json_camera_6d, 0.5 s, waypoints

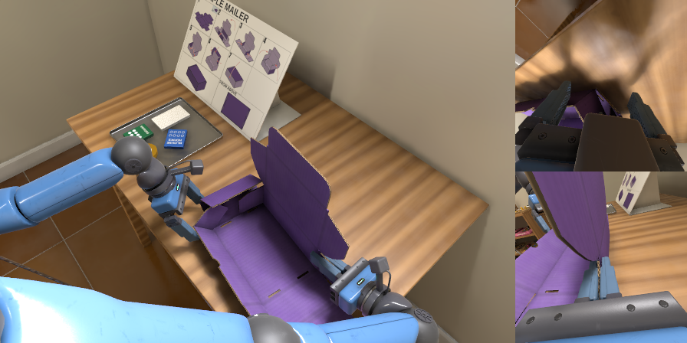R 128 179 784, -64 -43 64, 76 -49 42, 6. L -144 106 865, 44 61 66, 3 -75 67, 94. Base. Camera 774, 0 -64 -77
{"right": {"position": [0.128, 0.179, 0.784], "rotation": [-0.133, -0.755, -0.642, 0.760, -0.494, 0.423], "gripper": 0.006}, "left": {"position": [-0.144, 0.106, 0.865], "rotation": [-0.898, 0.269, 0.347, 0.034, -0.746, 0.665], "gripper": 0.094}, "base": [0.000, 0.000, 0.000]}

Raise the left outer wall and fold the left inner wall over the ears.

{"right": {"position": [0.127, 0.179, 0.784], "rotation": [-0.138, -0.755, -0.641, 0.756, -0.499, 0.424], "gripper": 0.000}, "left": {"position": [-0.110, 0.069, 0.867], "rotation": [-0.897, 0.233, 0.377, 0.083, -0.748, 0.659], "gripper": 0.094}, "base": [0.000, 0.000, 0.000]}
